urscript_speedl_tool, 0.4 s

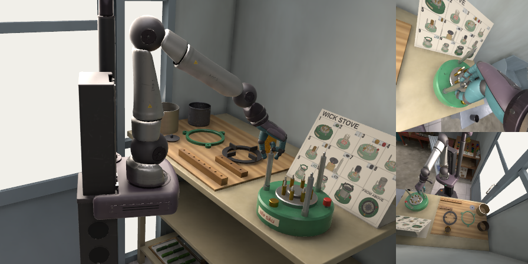R 277 579 1285, -1 100 0, 100 1 7, 13, tips 15 27 124, 15 67 125, 6 43 74, -10 40 66, -21 39 60. Base. Camera 776, 2 37 93, 100 -6 0

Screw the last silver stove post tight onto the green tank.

speedl(in_tool([0.001, -0.001, 0.000, -0.01, -0.01, -0.84]), a=5)
rq_move(220)
set_thumb([0.000, 0.000, 0.000])
set_index([0.000, 0.000, 0.000])
set_middle([0.000, 0.000, 0.000])
set_ring([0.000, 0.000, 0.000])
set_little([0.000, 0.000, 0.000])
set_base([0.000, 0.000, 0.000])
